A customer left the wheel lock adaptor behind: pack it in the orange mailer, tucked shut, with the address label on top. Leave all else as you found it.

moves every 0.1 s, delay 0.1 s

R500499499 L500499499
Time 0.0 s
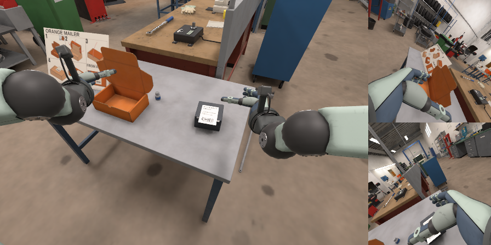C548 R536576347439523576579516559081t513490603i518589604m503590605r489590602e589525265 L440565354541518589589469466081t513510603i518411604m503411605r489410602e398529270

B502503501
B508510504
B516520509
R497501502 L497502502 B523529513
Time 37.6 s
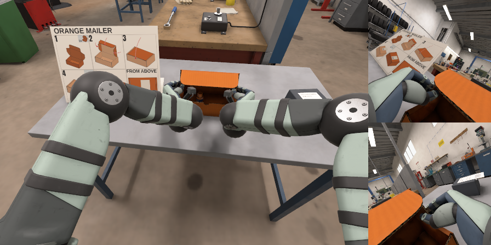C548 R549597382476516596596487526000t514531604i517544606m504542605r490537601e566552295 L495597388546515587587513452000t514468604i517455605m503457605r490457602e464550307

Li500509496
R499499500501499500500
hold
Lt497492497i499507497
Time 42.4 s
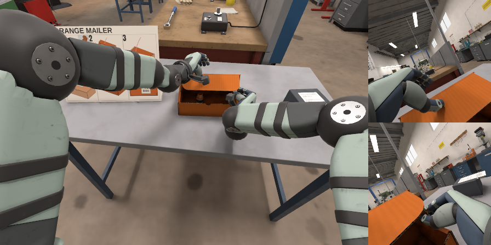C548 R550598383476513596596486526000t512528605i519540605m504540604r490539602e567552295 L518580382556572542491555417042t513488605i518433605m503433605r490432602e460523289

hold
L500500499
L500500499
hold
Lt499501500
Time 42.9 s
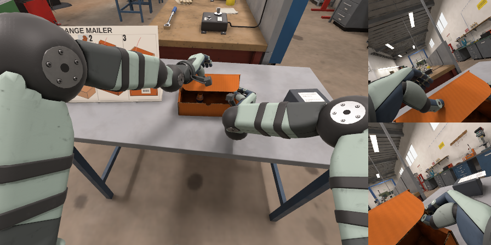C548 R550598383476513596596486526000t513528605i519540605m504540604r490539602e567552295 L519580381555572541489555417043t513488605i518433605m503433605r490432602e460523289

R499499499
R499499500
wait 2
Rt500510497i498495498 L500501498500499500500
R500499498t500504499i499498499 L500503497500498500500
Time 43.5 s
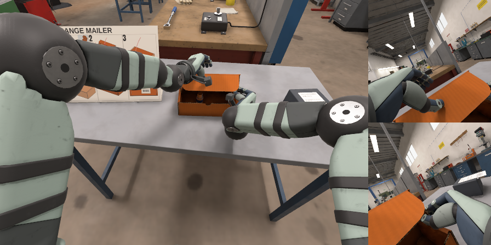C548 R550598383476513596596486526000t513528605i518540605m504540604r490539602e567552295 L519580381555573541490555417042t513488605i518433605m503433605r490432602e461523289

R501499498t500499500i501500500 L501505496501498499500
R501500498i501501500m500501500r500501500 L501505496501498499500t499502500
R501500497m500502500r500502500 L501505496500498500500
R501500495t500500499i500502501 L501504495500498500500
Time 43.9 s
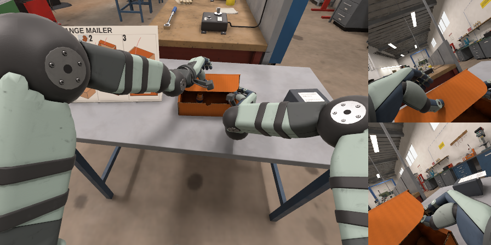C548 R551598383476513596595486526002t513525605i518540605m504541604r490539602e567552295 L520582380554572543493555417043t513489605i518433605m503433605r490432602e462523289

R501502486500497497500t500499499i500504501m500503500r500503500 L501504495500497500500
R503505477500494494500t500495499i501512502m500508500r500507500 L501504496
R513503477500492492500t500492500i500516501m500512501r500511500 L501504496500498500500
R523501483499491491500t500490500i499514500m500514501r500513500 L501506496501498500500
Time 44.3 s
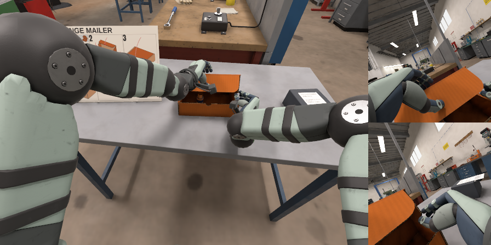C548 R553599376469515594592479534015t513521604i519548607m504548604r490546602e571548292 L520584378553572545496555417044t513489605i518433605m503433605r490432602e463523288

R533497489499492491500t500495500i499511498r500509500e484463485 L500509497503499500500t499500499
R539492495499494492500t500499500r500508501e475468487 L500513499504499500500
R538487500499496495500t500502500e471479492 L500516501505500500500r499501500
R533484503500498498500t500503500i500501500e474489496 L500517502505500500500
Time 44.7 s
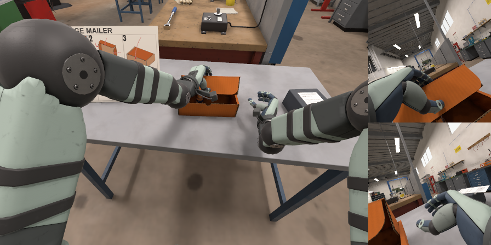C548 R569596374462520590585468543029t513517604i518559605m504558605r490557602e562534287 L520589379552569550496560420044t512490604i518433605m503432605r490432602e465525290

R526486504t500503500 L499517502504500500500
R519489503 L499516501503500500500t500499501r500501501
R510494501 L499516499
L500516497t499498501
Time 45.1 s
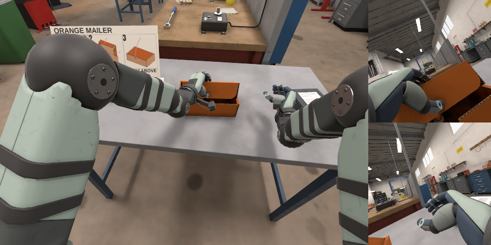C548 R577591375461520590584468544026t513519604i518559605m504558605r490558603e556532286 L520595379552567553497563423045t513490604i518433605m503432605r489431603e467529293

R500499499 L500512497497500500500r500502500
L499507498492500500500r500503500
L499502498488500500500t500498500r500501500
L499499498484500500500t501491499i500504499m500502499
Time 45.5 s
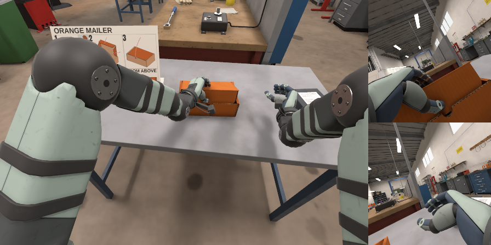C548 R577591375461520590584468543026t513520604i518559605m504558605r490558603e556532286 L520599378552572546496555417046t512491605i518433605m503432605r490430603e466529294

L499500498482500501500t501492499
L499501498482500501500t500500499i500499500m500501500r500503500
L499502498482500501500t500504501r500503499
L499502499482500500500t500504501r500504499
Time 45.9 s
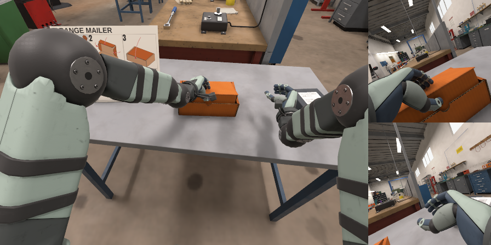C548 R577591375461520590584468543026t513520604i518559605m504558605r490558603e557532286 L520599376551582525496531405041t513487604i518434605m503433605r490429603e463527293

L499505499485500500500r499505499
L499508498488500501500r499506500
L499510498491500501500r499506500
L500512498494500500500
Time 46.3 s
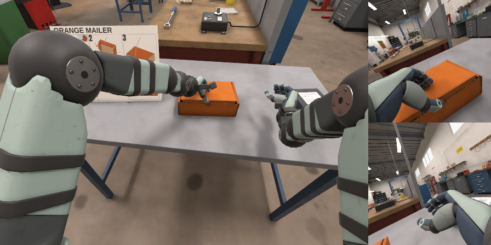C548 R577591375461520590584468543026t513520604i518559605m504558605r490558603e557532286 L520602376550586509496513401043t513489605i518433605m503433605r490432602e462529295

L500510498r499505500
L500504499499500500500
hold
Lr499503500
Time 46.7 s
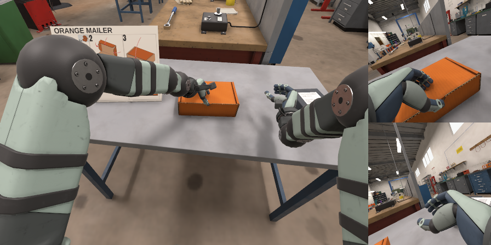C548 R577591375461520590584468543026t513520604i518559605m504558605r490558603e557532286 L520604376550586507496511401043t513489605i518433605m503433605r490433602e462530296

hold
hold
R500500500 L499504498r499502501
R500500501
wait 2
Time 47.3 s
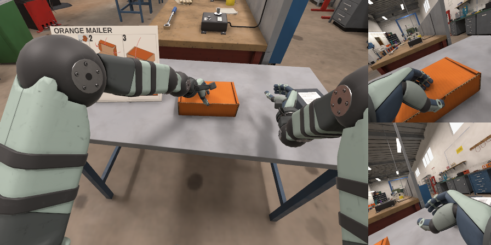C548 R577591375461520590584468543026t513520604i518559605m504558605r490558603e557533287 L520604376550586507495511401043t513489605i518433605m503433605r490433602e462530296

R503500494497501504500t500498500i500502500m499503500r500503500 L498490499t500498499i500501500m500501500
R506500489495501509500t500495500i500505500m499506500r500506500 L495475498498499499500t500495499i500505500m500505500r499505500
R509498485493502512500t500492500i500509500m500509500r500509500 L485462493500496497500t500492500i500508500m500508500r500506500
R511497482492502514500t500489500i500510500m500511500r500511500 L473462487500492496500t500490500i500510500m500505500r501506500
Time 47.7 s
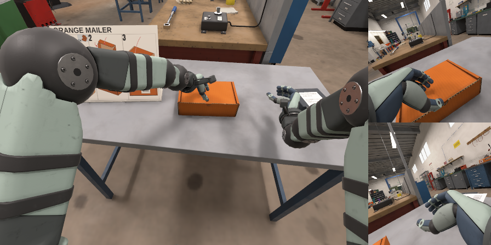C548 R580591371461522589588481544036t513515604i518564605m503564605r490564603e557529283 L517595374551586507498510400034t513484604i518438605m503438605r489437602e458524291

R512498480492502515500i500508500 L462469483500489494500t500496500i500504500m500505500r501505500
R513499481491502515500i500505500e506487488 L456478481500487493500t500496500i500504500m500505500r500505500e474477475
R512500482490502515500 L454483481500486493500t500497500m500502500r500503500
R512500482491502515500t500499500 L454484481500486493500t501484496i499509498m500504499
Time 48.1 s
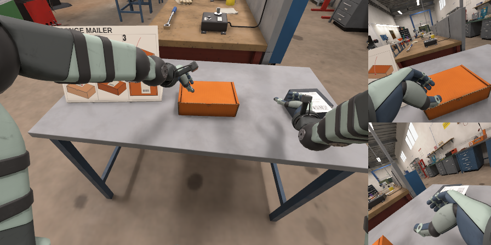C548 R586591363458525587591508542052t513507604i518572605m503571605r490572603e560522277 L499584367557580518518509402022t513478605i518444605m503443605r490444602e447514279

R513499482491503516500 L455483480500486493500t500499500i500501500m500501500
R512499481491502516500 L455483479500486492500t500493498i500504499m500504499
R512499481491502515500 L455483479500486492500t499507501i500496501m500500501
R512499482491502515500 L456484480499486493500t499505501m500499500e460499474
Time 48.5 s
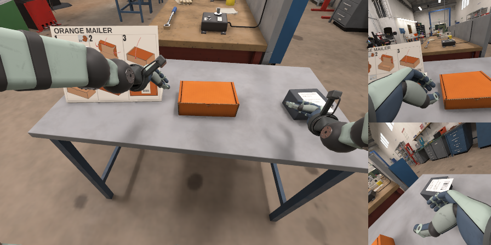C548 R592591356455526585587534535053t513507604i518572605m503572605r490572603e568517269 L479577359561573531540506408012t513471603i518448604m503446605r490444602e434508266

R511499483491502514500 L462486483499488494500e437516488
R510500484492502513500 L467488486499490495500m500499500e431529499
R510500485492502514500 L471490489500491496500e446530501
R512499483491502515500 L478492490500493497500e463524500
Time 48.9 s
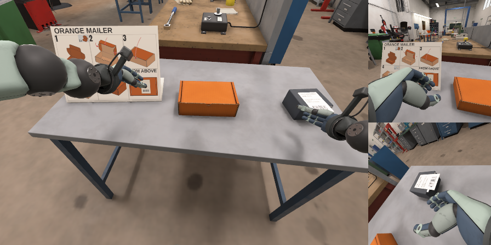C548 R597591348452527583578556527053t513507604i518572605m503572605r490572603e575515262 L465571353561568540554501416020t512477604i517444605m503444605r490444602e408518262

R514499481491502516500 L488495493500496498500e480515500
R514500481491502515500 L496498496e493505501
R513500482491502515500 Le500500502
R512500483491502515500
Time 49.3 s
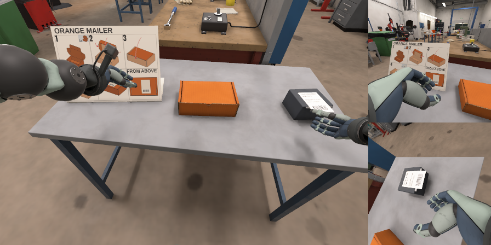C548 R603592340448527581563576515053t513507604i518572605m503572605r490572603e581514255 L461570351561567543557500418020t512477604i517444605m503444605r490444602e402522262

R513499483491502515500
R513499482491502516500
R513499481491502516500
R512499482492502515500e516507493
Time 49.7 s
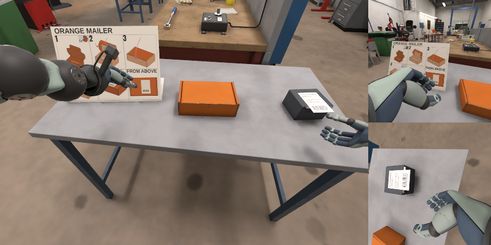C548 R609591332444526579543590501053t513507604i518572605m503572605r490572603e589516249 L461570351561567543557500418020t512477604i517444605m503444605r490444602e402522262

R512499483492502515500e514508498
R513500482491502515500e515511499
R513500482491502515500e517512498
R512499482491502515500e520514494
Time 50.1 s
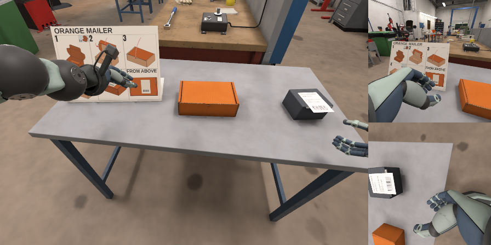C548 R614591325441523578521597487053t513507604i518572605m503572605r490572603e595519247 L461570351561567543557500418020t512477604i517444605m503444605r490444602e402522262

R511499484492501514500e522514490
R510499486494501512500e520514491
R507499489495501510500e515512495
R505500492496501507500e511510497
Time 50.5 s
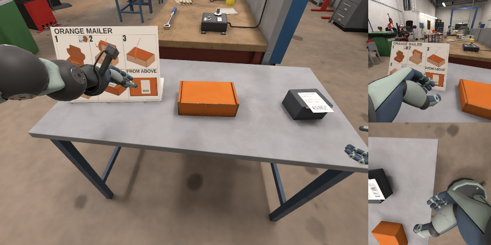C548 R619592318439520576503597476053t513507604i518572605m503572605r490572603e603525243 L461570351561567543557500418020t512477604i517444605m503444605r490444602e401522262

R502499495498501504500e506506499
hold
R499499499
hold
L499499499
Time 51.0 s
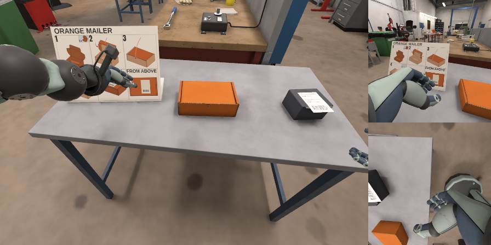C548 R620592317439520577499597474053t513507604i518572605m503572605r490572603e605526243 L461570351561567543557500418020t512477604i517444605m503444605r490444602e402522262

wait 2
R499498499 L500499500
L500499501
hold
L499500499
hold
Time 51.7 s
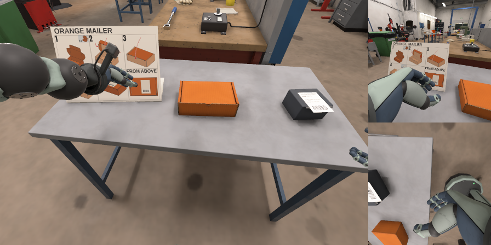C548 R620591317439520577499597474053t513507604i518572605m503572605r490572603e605526243 L461570352561567543557500418020t512477604i517444605m503444605r490444602e402522262

B501498501
B506491503
B514480507
R502502501 B522468511
